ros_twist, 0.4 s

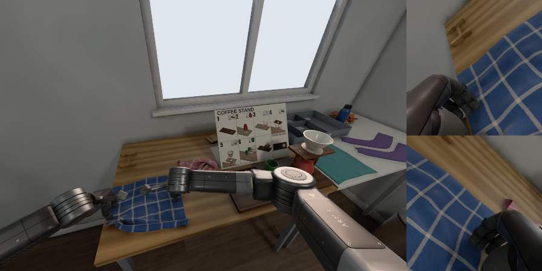R 528 42 801, -1 0 -100, 98 18 -1, 38, tips 15 20 124, 21 74 125, 4 74 125, -12 74 122, -28 76 109. L 487 273 802, 0 0 -100, -98 -18 0, 35, tips 15 -23 124, 21 -73 126, 4 -73 126, -12 -74 121, -28 -76 109. Base. Camera 126 -11 1353, 82 -13 -55, -14 -99 1

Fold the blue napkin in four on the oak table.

right_twist: {linear: {x: -0.001, y: 0.001, z: -0.016}, angular: {x: 0.00, y: 0.00, z: 0.00}}
right_gripper: {position: 0.038}
right_thumb: {thumb_x: 0.000, thumb_y: 0.000, thumb_z: 0.000}
right_index: {index_x: 0.000, index_y: 0.000, index_z: 0.000}
right_middle: {middle_x: 0.000, middle_y: 0.000, middle_z: 0.000}
right_ring: {ring_x: 0.000, ring_y: 0.000, ring_z: 0.000}
right_little: {little_x: 0.000, little_y: 0.000, little_z: 0.000}
left_twist: {linear: {x: -0.001, y: -0.001, z: -0.016}, angular: {x: 0.00, y: 0.00, z: 0.00}}
left_gripper: {position: 0.038}
left_thumb: {thumb_x: 0.000, thumb_y: 0.000, thumb_z: 0.000}
left_index: {index_x: 0.000, index_y: 0.000, index_z: 0.000}
left_middle: {middle_x: 0.000, middle_y: -0.001, middle_z: -0.002}
left_ring: {ring_x: 0.000, ring_y: 0.000, ring_z: 0.000}
left_little: {little_x: 0.000, little_y: 0.000, little_z: 0.000}
cmd_vel: {linear: {x: 0.000, y: 0.000}, angular: {z: 0.000}}
